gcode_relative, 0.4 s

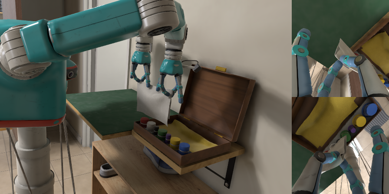R 475 -135 189, -1 -1 -100, -98 -20 2, 0, tips 0 -10 123, 76 0 122, 0 2 118, -75 0 122. L 421 74 188, -2 1 -100, 97 22 -2, 0, tips 0 8 122, 75 0 122, 0 -3 119, -76 0 122. Base. Camera 145 -928 427, 28 92 -29, 96 -27 8

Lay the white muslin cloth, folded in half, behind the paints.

T1 G91 G1 X36.4 Y-73.8 Z1.6 A-0.1 B0.0 C0.8 S0.0
T2 G91 G1 X33.8 Y-73.8 Z1.4 A0.1 B0.0 C1.3 S0.0
